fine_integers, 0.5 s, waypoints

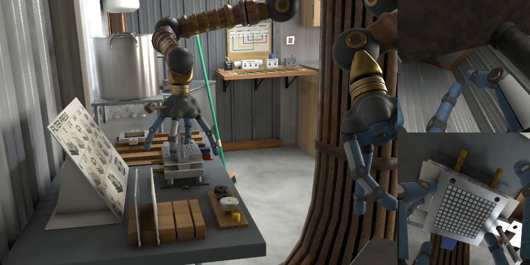R 614 -79 93, 4 -2 -100, -66 -75 -1, 123, tips 0 -73 179, 116 0 177, 0 70 179, -115 0 177. L 581 696 198, 21 57 -79, -94 35 0, 13, tips 0 17 179, 146 0 157, 0 -16 179, -146 0 158. Base. Camera 1141 1104 484, -43 -86 -25, -89 46 -4
61387,-7913,9327,29280,-11096,667,12337,0,-7255,17921,11555,2,17686,28,7043,17855,-11529,20,17709,58126,69635,19782,-14628,20986,4979,1337,0,1658,17898,14557,0,15745,-18,-1638,17852,-14575,1,15779,0,0,0

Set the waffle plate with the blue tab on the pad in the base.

61324,-7929,9171,29303,-11111,694,13298,0,-7939,17976,11841,2,17542,45,7688,17886,-11824,20,17563,58099,69645,19776,-14629,20984,4979,1396,0,1642,17879,14524,0,15803,-12,-1648,17851,-14647,1,15723,5,1,1
